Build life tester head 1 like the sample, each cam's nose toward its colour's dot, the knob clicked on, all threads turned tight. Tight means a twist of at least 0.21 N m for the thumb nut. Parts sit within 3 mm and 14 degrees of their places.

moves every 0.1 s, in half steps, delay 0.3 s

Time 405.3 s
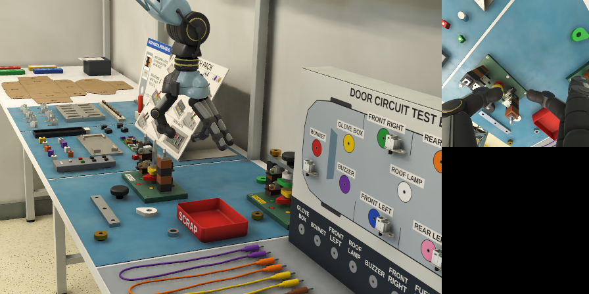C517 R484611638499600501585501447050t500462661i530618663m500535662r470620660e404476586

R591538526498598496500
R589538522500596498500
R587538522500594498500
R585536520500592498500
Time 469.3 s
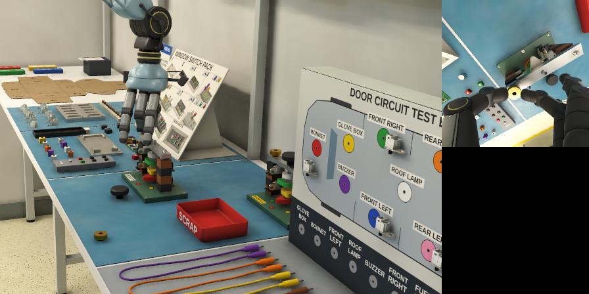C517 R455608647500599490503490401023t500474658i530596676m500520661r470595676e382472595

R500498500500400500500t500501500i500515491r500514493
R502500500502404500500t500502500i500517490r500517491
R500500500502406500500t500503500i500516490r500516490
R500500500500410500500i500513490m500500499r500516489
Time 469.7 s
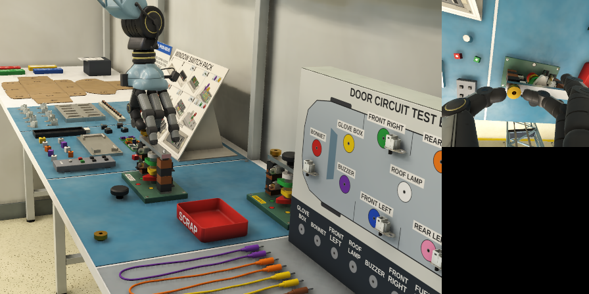C517 R455608647507599492569490429029t500471658i530601673m500524661r470600673e384469589

R500500500500412500500i500511492r500512491
R500500500500412502500
R500500498500412502500
R502500500502414502500r500501499
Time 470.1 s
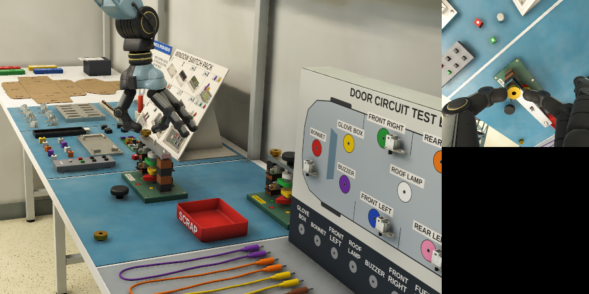C517 R455608648511599498599489487027t500474658i530619661m500524660r470621661e387467582

R500498500502416500500
R500500498500416500500
R500500500500414502500r500502498
R500500500500414502500e542504464
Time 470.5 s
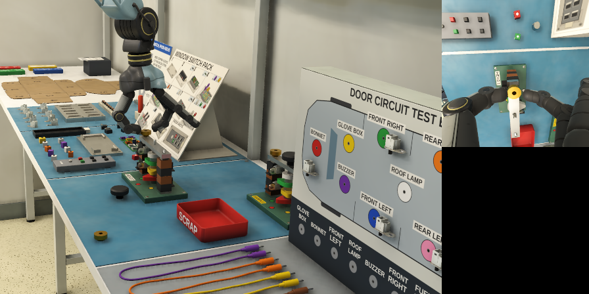C517 R455608648509599505587490548026t500474658i530624658m500524660r470623659e393466575

R502500500500416502500
R500500498502416502500
R500500500502414502500i500500499r500503497
R500500498500414500500
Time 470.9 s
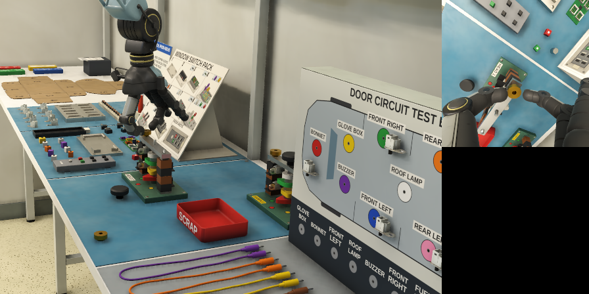C517 R455608648505600508543490590026t500474658i530624658m500524660r470622659e400466568

R500500500500412500500i500501499
R498502502500410502500
R500502500500408502500
R500500500500406502500
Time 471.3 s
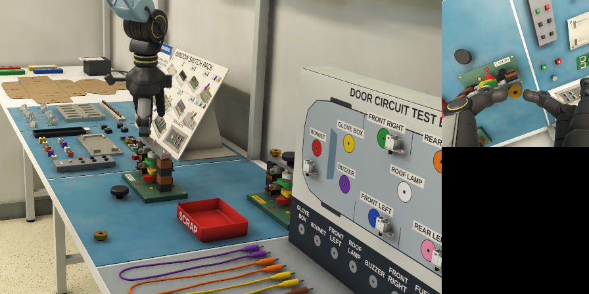C517 R454608648499600510481490598026t500474658i530624657m500524660r470622659e408469562

R500500498500404500500
R500500498500402500500r500504496
R500502498500400502500
R500500500500398502500
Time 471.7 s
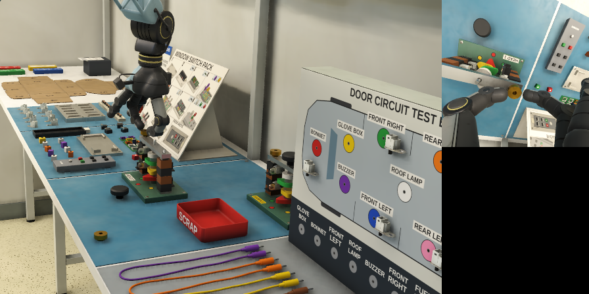C517 R454608648493600506423490564026t500474658i530625657m500524660r470622659e418473558

R500500500500396502500
R500500500500396500500
R500500500500400500500
R500500500500412500500
